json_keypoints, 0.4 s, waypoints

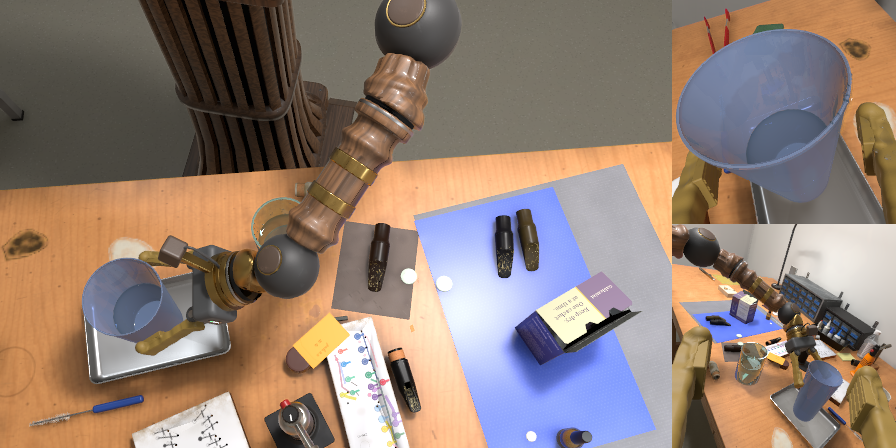R 382 -114 1258, 38 92 -11, 93 -37 5, 100. L 641 107 1012, 22 -84 -50, -96 -26 1, 100. Camera 787 382 1774, -36 -8 -93, -19 98 -1
{"right": {"points": [337.0, -224.0, 1271.6, 326.5, -91.4, 1254.8, 437.7, -136.0, 1261.2]}, "left": {"points": [613.8, 207.8, 1071.5, 582.7, 91.6, 1012.1, 698.5, 123.1, 1011.2]}}

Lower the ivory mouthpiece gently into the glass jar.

{"right": {"points": [336.6, -223.7, 1272.0, 326.3, -91.0, 1254.8, 437.4, -135.8, 1261.4]}, "left": {"points": [595.6, 263.2, 1151.2, 564.5, 147.8, 1090.2, 680.3, 179.4, 1089.4]}}
